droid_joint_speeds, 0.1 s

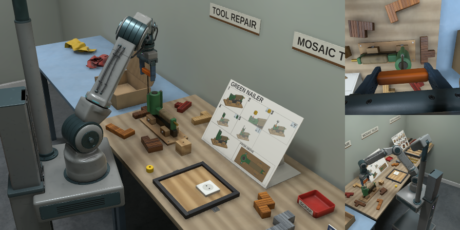R joints -21 35 48 84 -26 73 -124, 400 428 260, 0 -1 -100, -26 96 0, 83. Torso joints 560. Base. Camera -5 -1241 980, 26 84 -48, 95 -30 0

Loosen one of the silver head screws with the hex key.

[-0.03, -0.08, -0.05, -0.04, 0.09, 0.07, 0.22, 0.34, 0.000, 0.000, 0.000, 0.00]
